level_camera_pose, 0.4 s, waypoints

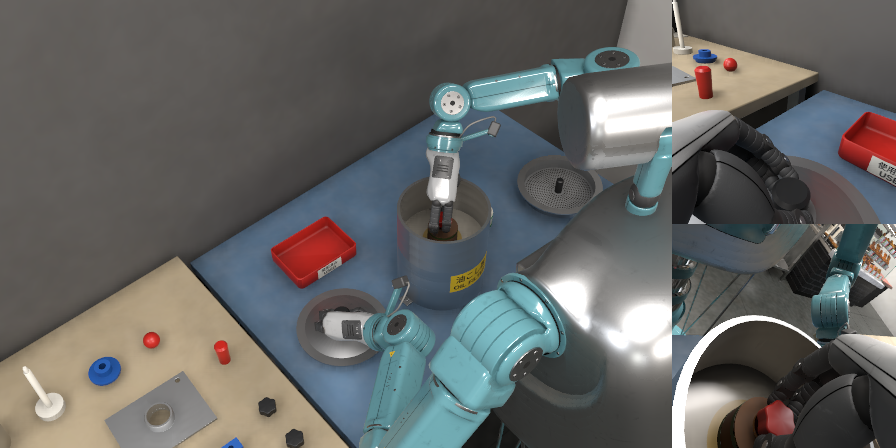R 133 1108 1002, -1 100 0, -25 0 -97, 24, tips 15 27 124, 23 66 126, 4 65 125. L -66 1236 881, -7 71 70, 100 0 10, 23, tips 15 -28 124, 21 -66 125, 4 -65 124. Base. Camera 1283, -5 74 67, 100 6 0
R533777500499600500475500403024t500500500i500500500m500500500 L484809470493571570600500510023t500500500i500500500m500500500 B500500500

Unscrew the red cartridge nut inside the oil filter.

R533777500499600501559501419009t502525491i498482494m501493497 L484809470493571571600500510009t502476492i498517494m500507497
